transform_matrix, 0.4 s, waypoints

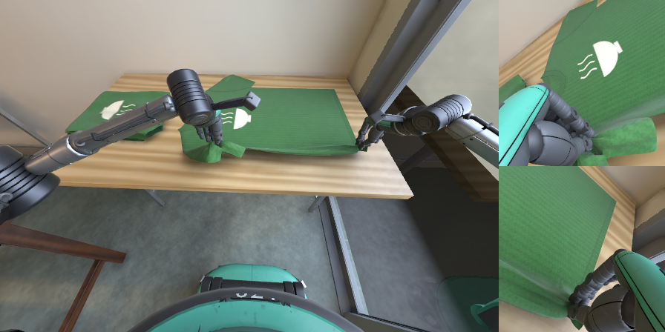R 541 -343 854, -1 0 -100, 100 0 -1, 0, tips 17 38 125, 22 52 126, 9 51 126, -12 47 122, -28 49 109. L 484 116 915, 0 1 -100, -98 -18 0, 0, tips 13 -42 124, 21 -52 126, 1 -52 125, -12 -47 122, -28 -49 110. Base. Head 3 46. Camera 144 4 1261, 58 4 -81, 5 -100 -1
right matrix: 0.000 1.000 -0.008 0.541 1.000 0.000 0.000 -0.343 0.000 -0.008 -1.000 0.854; gripper: 0.000; thumb: 0.017 0.038 0.125; index: 0.022 0.052 0.126; middle: 0.009 0.051 0.126; ring: -0.012 0.047 0.122; little: -0.028 0.049 0.109
left matrix: 0.178 -0.984 -0.002 0.484 -0.984 -0.178 0.006 0.116 -0.007 0.000 -1.000 0.915; gripper: 0.000; thumb: 0.013 -0.042 0.124; index: 0.021 -0.052 0.126; middle: 0.001 -0.052 0.125; ring: -0.012 -0.047 0.122; little: -0.028 -0.049 0.110
base: 0.000 0.000 0.000
head: 0.051 0.798

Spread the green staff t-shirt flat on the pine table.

right matrix: 0.000 1.000 -0.001 0.548 1.000 0.000 -0.001 -0.343 -0.001 -0.001 -1.000 0.858; thumb: 0.021 0.082 0.098; index: 0.018 0.025 0.112; middle: 0.005 0.038 0.118; ring: -0.012 0.048 0.122
left matrix: 0.157 -0.988 0.002 0.501 -0.988 -0.157 0.007 0.117 -0.006 -0.003 -1.000 0.928; thumb: 0.021 -0.084 0.098; index: 0.018 -0.025 0.112; middle: 0.005 -0.040 0.119; ring: -0.012 -0.048 0.122; little: -0.028 -0.050 0.109
base: 0.001 0.000 0.000
